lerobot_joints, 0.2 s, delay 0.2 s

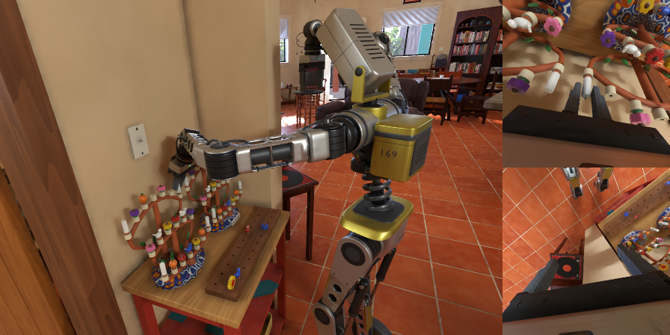R joints 151 27 -108 93 -36 101 -118, 327 -97 1329, 0 0 -100, 0 100 0, 110. L joints 84 66 -85 86 69 -72 48, 545 448 1021, 38 18 -91, -43 91 0, 20. Torso joints 476. Base. Camera -334 864 1456, 68 -62 -38, -69 -72 -6
{"right_j1.pos": 151.5, "right_j2.pos": 26.9, "right_j3.pos": -108.2, "right_j4.pos": 93.0, "right_j5.pos": -36.0, "right_j6.pos": 100.7, "right_j7.pos": -117.7, "right_grip.pos": 100, "left_j1.pos": 83.5, "left_j2.pos": 66.4, "left_j3.pos": -85.0, "left_j4.pos": 85.9, "left_j5.pos": 69.1, "left_j6.pos": -71.6, "left_j7.pos": 47.8, "left_grip.pos": 18, "t1.pos": 476.4, "forward.pos": 0.0, "left.pos": 0.0, "turn_left.pos": 0.0}

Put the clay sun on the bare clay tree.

{"right_j1.pos": 151.5, "right_j2.pos": 26.8, "right_j3.pos": -108.2, "right_j4.pos": 93.0, "right_j5.pos": -36.0, "right_j6.pos": 100.7, "right_j7.pos": -117.7, "right_grip.pos": 100, "left_j1.pos": 85.2, "left_j2.pos": 73.1, "left_j3.pos": -82.9, "left_j4.pos": 97.4, "left_j5.pos": 68.1, "left_j6.pos": -78.8, "left_j7.pos": 57.0, "left_grip.pos": 18, "t1.pos": 476.4, "forward.pos": 0.0, "left.pos": 0.0, "turn_left.pos": 0.0}
